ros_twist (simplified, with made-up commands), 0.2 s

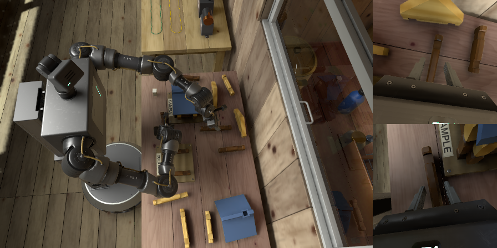R 406 36 22, -1 55 -84, 100 1 0, 47. L 705 -4 69, 42 -3 -91, -8 -100 0, 48. Base. Camera 428 -644 1428, 7 44 -90, 99 -13 1

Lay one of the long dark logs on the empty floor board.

right_twist: {linear: {x: 0.002, y: -0.001, z: 0.000}, angular: {x: 0.00, y: 0.00, z: 0.00}}
right_gripper: {position: 0.007}
left_twist: {linear: {x: 0.000, y: 0.000, z: 0.000}, angular: {x: 0.00, y: 0.00, z: 0.00}}
left_gripper: {position: 0.048}
cmd_vel: {linear: {x: 0.000, y: 0.000}, angular: {z: 0.00}}
